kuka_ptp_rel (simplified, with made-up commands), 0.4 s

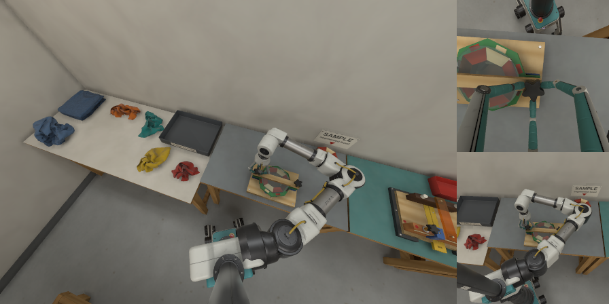R joints 82 70 -80 118 -92 93 -166, 401 -274 130, 0 0 -100, 83 56 0, 39, tips 0 -26 200, 22 12 199, -22 13 200. Torso joints 406. Base. Camera 53 -23 1045, 49 -9 -87, -19 -98 0

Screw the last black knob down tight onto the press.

PTP_REL {A1 -0.74, A2 0.23, A3 0.91, A4 0.18, A5 -0.08, A6 0.38, A7 26.84}
GRIP(16.6)
SET_thumb({thumb_x 0.0, thumb_y 16.6, thumb_z -6.4})
SET_index({index_x -18.5, index_y -10.4, index_z -8.8})
SET_middle({middle_x 20.0, middle_y -11.6, middle_z -9.0})
